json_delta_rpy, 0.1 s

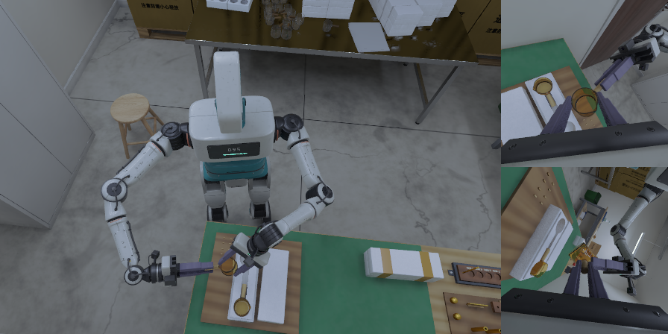R 551 -121 220, -5 98 -18, -31 16 94, 16. L 556 -50 224, 14 -56 -82, -53 -74 41, 60. Base. Camera 816 -1 1359, -51 5 -86, 9 100 0

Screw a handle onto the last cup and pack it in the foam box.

{"right": {"rotation": {"roll": -0.1, "pitch": 1.3, "yaw": -0.3}, "grip": 0.21}, "left": {"grip": 0.37}}
